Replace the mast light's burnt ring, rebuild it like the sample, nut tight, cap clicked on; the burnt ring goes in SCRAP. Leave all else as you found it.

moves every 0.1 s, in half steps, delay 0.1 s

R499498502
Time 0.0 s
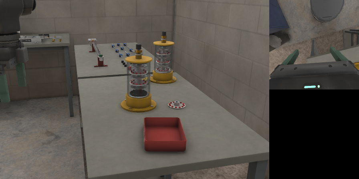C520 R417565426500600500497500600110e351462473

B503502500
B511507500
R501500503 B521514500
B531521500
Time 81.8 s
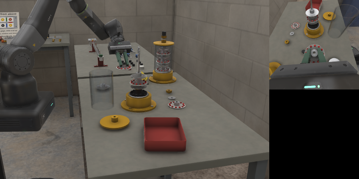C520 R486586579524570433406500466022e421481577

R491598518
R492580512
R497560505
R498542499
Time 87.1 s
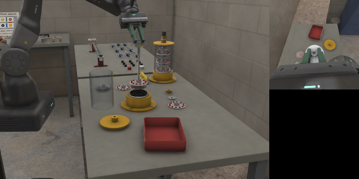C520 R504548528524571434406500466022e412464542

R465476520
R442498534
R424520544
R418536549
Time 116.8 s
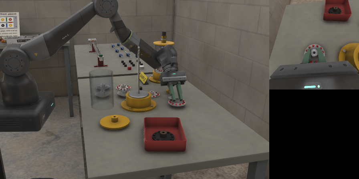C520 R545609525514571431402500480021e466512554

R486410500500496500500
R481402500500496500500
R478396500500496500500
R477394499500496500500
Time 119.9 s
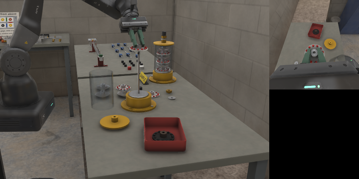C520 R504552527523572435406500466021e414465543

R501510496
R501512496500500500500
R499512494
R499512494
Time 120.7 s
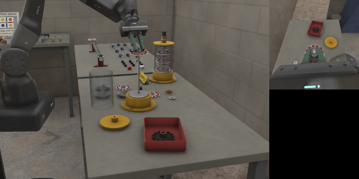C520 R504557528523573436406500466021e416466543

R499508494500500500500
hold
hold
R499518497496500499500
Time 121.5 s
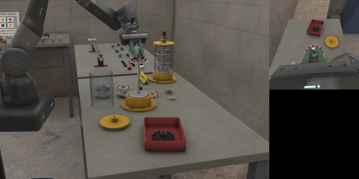C520 R504567528524571434406500466021e421469546

R498594499
R498592499
R498586499
R498566499
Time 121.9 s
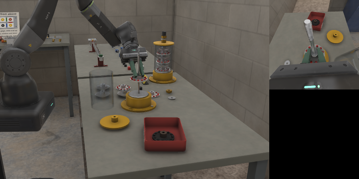C520 R504587528523571433406500467021e433477551

R498544499
R498530499
R498524499500500500512
hold
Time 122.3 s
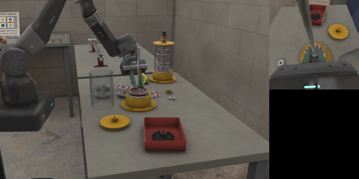C520 R504599528524571434406500466021e440483553

R498502499
hold
hold
hold
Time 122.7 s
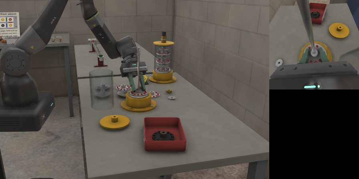C520 R504601528524571433406500466033e441484554

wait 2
R495484508
R490472522
R481474545
R473484564500500500507
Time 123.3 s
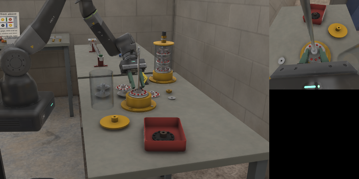C520 R503597531524571434406500466033e439482555

R465496580
R455508588
R447524585
R445534577
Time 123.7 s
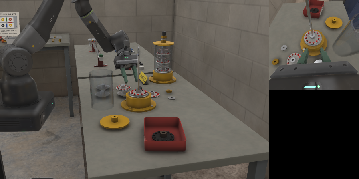C520 R494597549524571433406500466040e433482564

R454532560
R467524543
R482512520
hold
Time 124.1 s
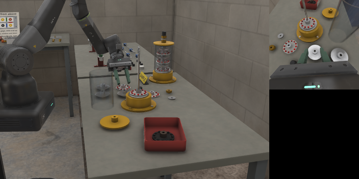C520 R486604562524571433406500466040e429486575

hold
hold
R503510488
R507522478
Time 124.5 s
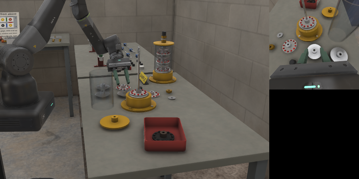C520 R485604562524571433406500466040e429486576

R507526478
R504522486
R501522491
R500520493
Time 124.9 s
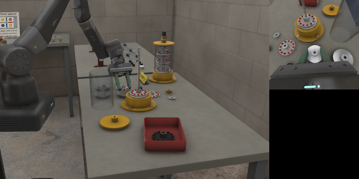C520 R487610558524571433406500466040e433489576

R499512494
hold
hold
R498498499500500500471
hold
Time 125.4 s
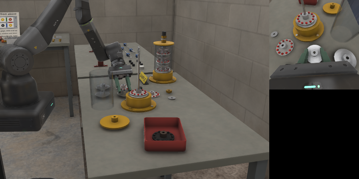C520 R487612557524571433406500466040e435491577

hold
hold
hold
hold
hold
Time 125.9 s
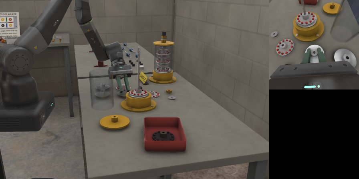C520 R487612557523571433406500466023e435491577

hold
R499474497
R498448496
R499432494
R501424491
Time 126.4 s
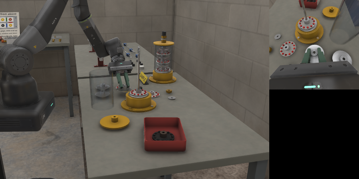C520 R487605557524571434406500466023e432487574

R505414489
R506406487
R505398484
R505394484
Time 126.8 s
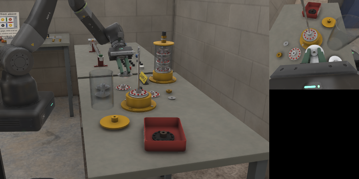C520 R489586555524571434406500466023e424477566

R508394481
R511394479
R512396474
R514398471
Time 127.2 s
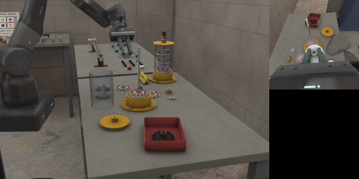C520 R491562551524571434406500466023e414468555

R520404463
R524416451
R530442443
R533470438
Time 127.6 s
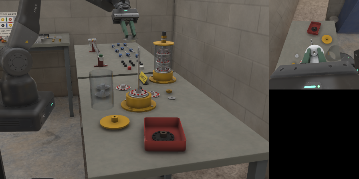C520 R496543542523571434406500466023e407464546

R533494438
R531510441
R522522459
R510528478
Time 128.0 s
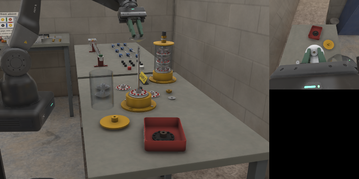C520 R502542530523571434406499466023e410464542

R502518494
R498504499
hold
hold
R498500499
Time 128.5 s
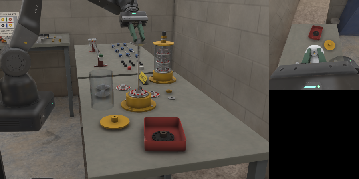C520 R504546528524571433406500466023e412464542

hold
R498502499
R497506501
R497510501
R497510498
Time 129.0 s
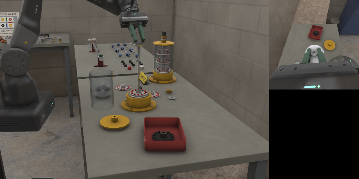C520 R504547528524571433406500466023e413465542

R498510496
R498510496503500499500
R499510497504500501500
R499508497
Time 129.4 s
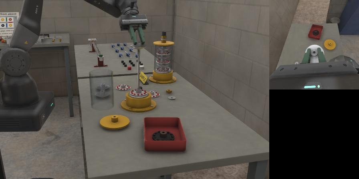C520 R504550528524571434406500466023e413465542

R499510497
R499510497
R501512496
R499510497
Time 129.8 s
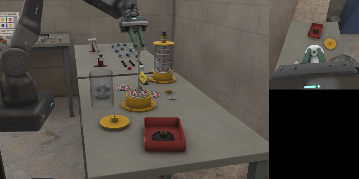C520 R504552528523572435406500466023e414465543

R499512497
R499512497
R501510496
R501510496
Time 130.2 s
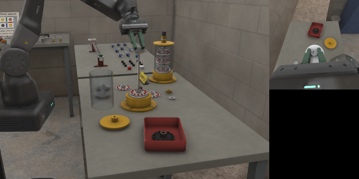C520 R504555528523572435406500466022e415466543

R501510496
hold
R501502496
hold
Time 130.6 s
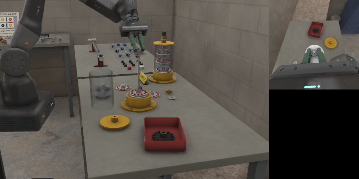C520 R504557528523572435406500466022e416466543

hold
R498520499498500499500
R497546501497500498500
R499572502
R498590499
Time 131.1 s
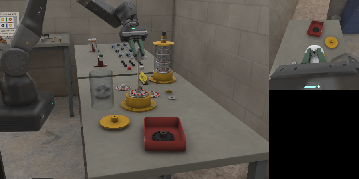C520 R504564528524571434406500466022e419468545

R498600499
R498598499
R498580499
R498558499
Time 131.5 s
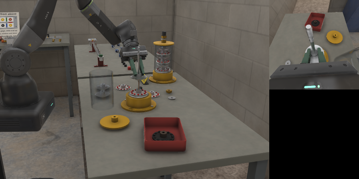C520 R504585528524571433406500466022e430475550

R498538499
R498526499500500500518
R497514501
hold
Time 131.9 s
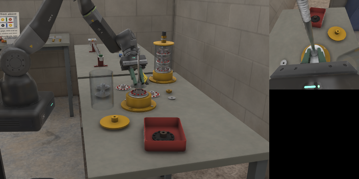C520 R504593528524571433406500467022e436479552

hold
hold
hold
R496484509
R490472522
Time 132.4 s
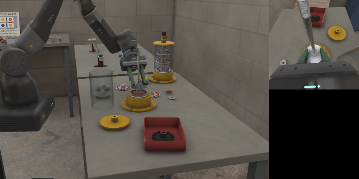C520 R504594528524571434406500466040e437480552

R481474545
R479484562500500500493
R489496572
R505508570
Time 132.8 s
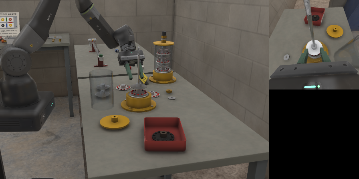C520 R501589535524571434406500466040e432478556

R532526568
R555544566
R566554564
R565556554
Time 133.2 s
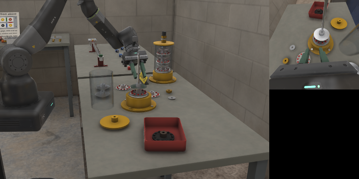C520 R507595553523571433406500467033e437486567

R547548538
R526536522
R511518509
R502506501
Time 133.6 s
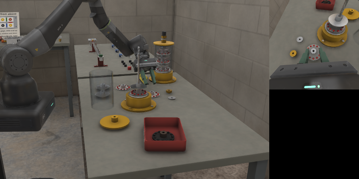C520 R518605562523571433406500467033e446499574

hold
hold
R502510487
R505522477
